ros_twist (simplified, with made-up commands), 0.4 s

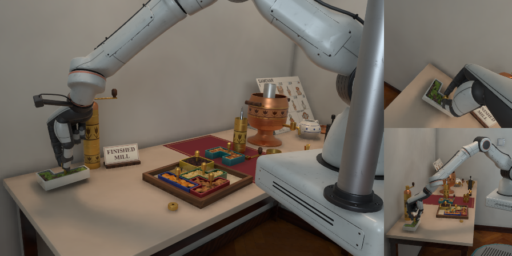R 526 598 72, 0 0 -100, 94 33 0, 0, tips 22 52 176, 23 83 178, 9 62 95, -14 58 84, -30 58 76. Camera -393 597 407, 89 -38 -25, -38 -92 4

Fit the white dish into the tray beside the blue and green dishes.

twist: {linear: {x: -0.030, y: -0.051, z: 0.179}, angular: {x: 0.00, y: 0.01, z: -0.54}}
gripper: {position: 0.000}
thumb: {thumb_x: 0.000, thumb_y: 0.000, thumb_z: 0.000}
index: {index_x: 0.000, index_y: 0.000, index_z: 0.000}
middle: {middle_x: 0.000, middle_y: 0.005, middle_z: -0.009}
ring: {ring_x: -0.002, ring_y: 0.002, ring_z: -0.005}
little: {little_x: -0.001, little_y: 0.002, little_z: -0.005}
